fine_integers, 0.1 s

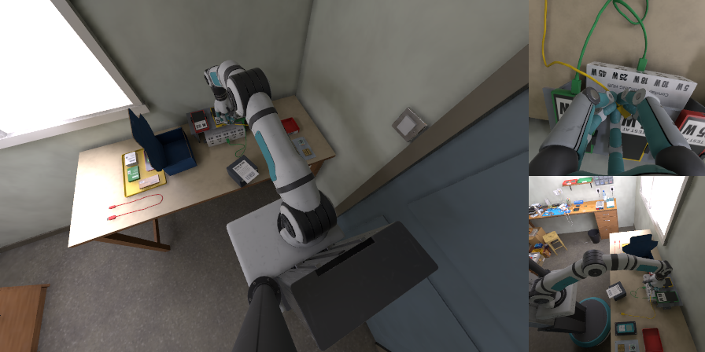R 735 10 966, -8 -7 -99, 76 64 -10, 15, tips 0 -12 146, 10 -3 144, 13 11 145, -12 12 145, -9 -2 144. Base. Camera 0 159 1692, 41 -21 -89, -44 -90 0
73459,983,96588,-13150,-28046,1431,1468,0,-1212,14566,958,-275,14423,1251,1110,14456,-1238,1190,14473,-899,-230,14425,0,0,0

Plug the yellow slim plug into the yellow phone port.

73397,965,96307,-13139,-28021,1456,36,0,-1022,14428,657,-175,14322,771,1119,14394,-802,1110,14400,-726,-252,14325,9,-4,-1
